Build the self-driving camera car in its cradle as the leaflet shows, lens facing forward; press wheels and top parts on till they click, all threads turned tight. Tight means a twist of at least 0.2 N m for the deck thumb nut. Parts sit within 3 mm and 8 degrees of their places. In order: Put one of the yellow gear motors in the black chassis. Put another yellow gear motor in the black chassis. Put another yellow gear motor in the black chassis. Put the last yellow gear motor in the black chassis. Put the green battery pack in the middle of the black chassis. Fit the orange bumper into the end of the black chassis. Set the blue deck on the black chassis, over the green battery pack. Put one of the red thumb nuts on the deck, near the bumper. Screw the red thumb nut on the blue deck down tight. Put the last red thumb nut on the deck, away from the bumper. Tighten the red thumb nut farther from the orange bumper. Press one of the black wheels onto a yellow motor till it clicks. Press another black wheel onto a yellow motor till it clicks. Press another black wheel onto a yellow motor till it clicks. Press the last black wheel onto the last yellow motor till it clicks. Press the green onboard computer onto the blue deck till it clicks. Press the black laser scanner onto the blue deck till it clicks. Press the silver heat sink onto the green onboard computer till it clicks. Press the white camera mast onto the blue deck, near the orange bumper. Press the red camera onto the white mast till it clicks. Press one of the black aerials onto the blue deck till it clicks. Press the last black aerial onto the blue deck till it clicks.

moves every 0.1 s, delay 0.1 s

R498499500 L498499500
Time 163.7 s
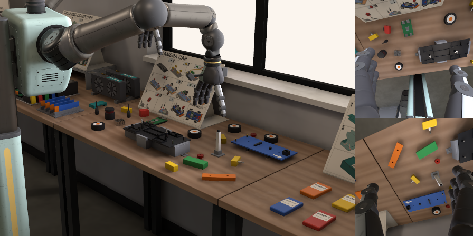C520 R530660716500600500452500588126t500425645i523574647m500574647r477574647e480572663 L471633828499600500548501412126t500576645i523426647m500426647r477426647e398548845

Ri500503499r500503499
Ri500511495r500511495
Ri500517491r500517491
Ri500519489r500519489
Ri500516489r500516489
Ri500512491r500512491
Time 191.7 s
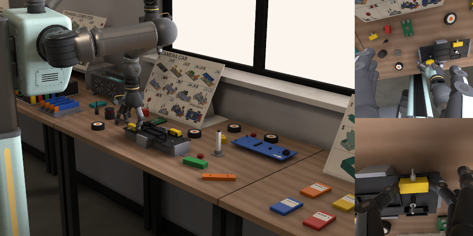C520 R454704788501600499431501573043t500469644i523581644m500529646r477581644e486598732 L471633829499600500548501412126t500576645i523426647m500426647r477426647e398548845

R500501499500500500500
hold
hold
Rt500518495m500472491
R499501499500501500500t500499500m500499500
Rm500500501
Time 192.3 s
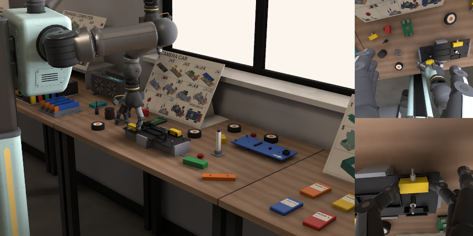C520 R454704788501600500431501573044t500468644i523581644m500530646r477581644e486598732 L471633829499600500548501412126t500576645i523426647m500426647r477426647e398548845

R499500499499500499500m500501500
Rt500501500
R499498499t500499500m500500499
R499492499500501500500t500496500i500501499m500504500r500501499
R500484499t500492500i500511493m500508500r500511493
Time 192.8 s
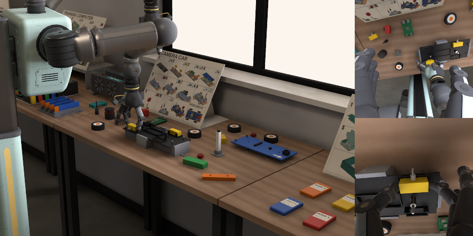C520 R454704788501600499432501573049t500466645i523581644m500532646r477581644e486598732 L471634829499600500548501412126t500576645i523426647m500426647r477426647e398548845

R500480499i500514492r500514492
R499480499t500496500i500515490m500504500r500515490
R499487500i500511491r500511491
Ri500508494r500508494
hold
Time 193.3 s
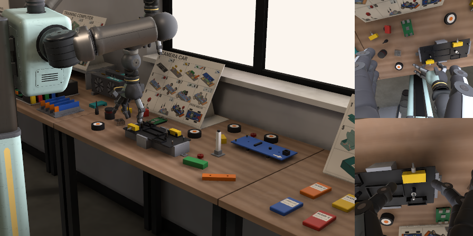C520 R454695788501600499432501573062t500460644i523598633m500539646r477598633e486593730 L471633829499600500548501412126t500576645i523426647m500426647r477426647e398548845

Ri500503498r500503498
R499499499i500501499r500501499
Li500495498r500495498
Li500487494r500487494
Ri500503497r500503497 Li500477487r500477487
hold
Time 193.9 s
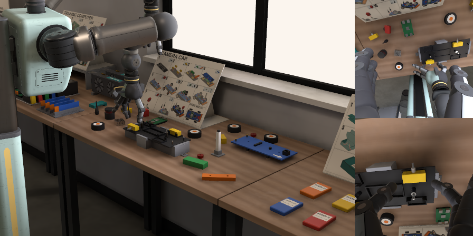C520 R454695788501600499432501573062t500460644i523600632m500539646r477600632e486593730 L471633829499600500548501412126t500576645i523421645m500426647r477421645e398548845

Li500485489r500485489
Li500492493r500492493
Ri500503497r500503497
hold
R500498498t500498500m500502500 L498501500t500498500m500502500
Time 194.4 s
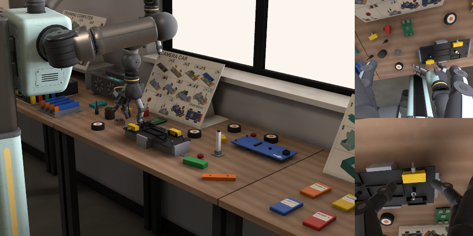C520 R454695788501600499432501573062t500460644i523601631m500539646r477601631e486593730 L471633829499600500548501412126t500576645i523399630m500426647r477399630e398548845

R507491495500503500500t500497500m500503500e502493492 L494509507500498500500t500495500m500505500
R516484490500508500500e505489482 L489519514500496500500t500492500m500508500
R528484483500514500500e508488470 L485529521500494499500t500490500m500510500
R538487477501519500500e507482463 L482535526500492499500t500490500m500510500
R543490475501521500500e506485462 L480537527500492500500t500491500m500510500
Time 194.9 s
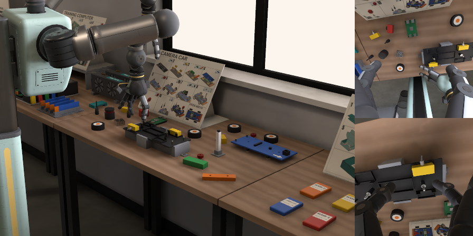C520 R462690784501600499441501581066t500457644i523601631m500541646r477601631e488589723 L467641834499600500553500415115t500568645i523398629m500435647r477398629e395552852

R544491474500522500500e506493462 L479537527500492500500t500493500m500510500
R543493474500521501500e505501465 L481536527500492500500t500494500m500511500
R544493474500521500500e503500468 L480537528501492500500t500494499m500511499
R544494475500521500500e501500472 L480536526501492499500t500493499m500510500e489530525
R543494475500521500500 L480537527500492499500t500492499m500504500e487532525
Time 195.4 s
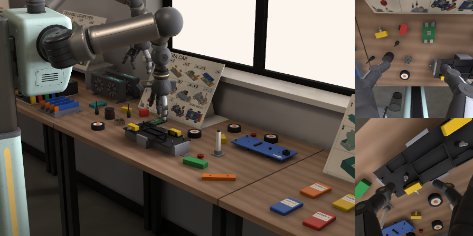C520 R486686770500600500478500598067t500457644i523601631m500542646r477601631e491585702 L456662850499600500565500424088t500557646i523398629m500451647r477398629e388563866

R536494478500518500500 L479538528500492500500t500492500m500504500e487529521
R527495484500514500500 L480536528500492500500t500491500e487530519
R514497491 L480536527500492500500t500495501i500501501m500514499r500501501e486531518
R504498497500502499500 L480536527501492500500t500502500i500499500m500501500r500499500e486532516
L480536526501492499500t500501499e487532513
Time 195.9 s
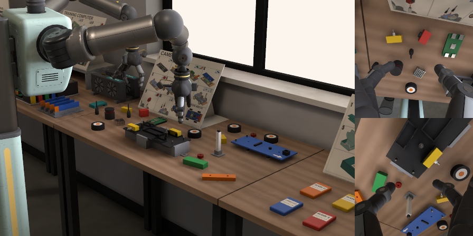C520 R504684760499600501507499600067t500457644i523601631m500542646r477601631e491585692 L446683865499600499576500435068t500546645i523398629m500460646r477398629e379580878

L482535525500493499500t500497499e486528511
L484533522500494500500e488528509
L486529518501495500500t500497500e493526506
R499500499 L490525511501496500500e497516503
L496520505e502511501
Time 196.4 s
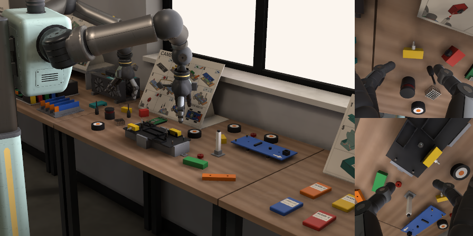C520 R504683760500600501508499600067t500457644i523601631m500542646r477601631e491585692 L436702877500600500584500445068t500545645i523397629m500459646r477397629e371595884

L498511501e503506500
hold
hold
hold
L500499499
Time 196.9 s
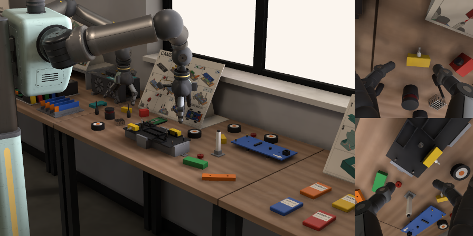C520 R504684760500600501507499600067t500457644i523601631m500542646r477601631e491585692 L435708879500600500584500446068t500544645i523397629m500459646r477397629e371598885

hold
L501504497
L504511493500501500500
L505516493
L502517496
L500513498
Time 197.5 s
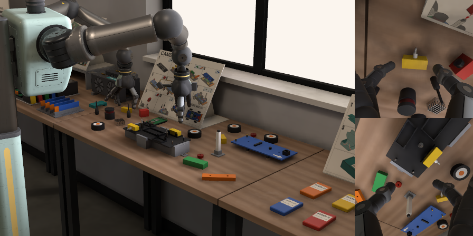C520 R504684760500600501507499600067t500457644i523601631m500542646r477601631e491585692 L437712877500600500584500446068t500544645i523397629m500459646r477397629e375600884

hold
hold
hold
L499499499
hold
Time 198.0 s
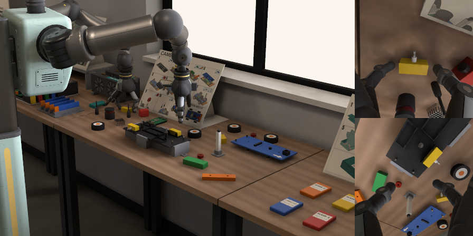C520 R504684760500600501507499600067t500457644i523601631m500542646r477601631e491585692 L437716877500600500584500446068t500544645i523397629m500459646r477397629e376602884

L498499499
L498498498
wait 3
Lt500496500m500504500
Lt500495500m500505500
Lt500495500m500505500
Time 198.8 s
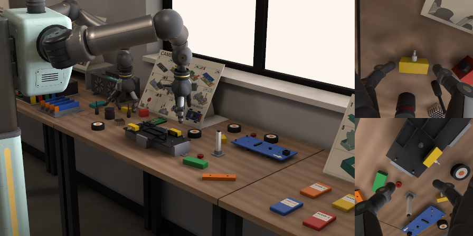C520 R504684760500600501507499600067t500457644i523601631m500542646r477601631e491585692 L437715877500600500584500446065t500543645i523397629m500460646r477397629e375602884

Lt500495500m500505500
Lt500495500m500505500
Lt500495500m500505500
Lt500495500m500505500
Lt500495500m500505500
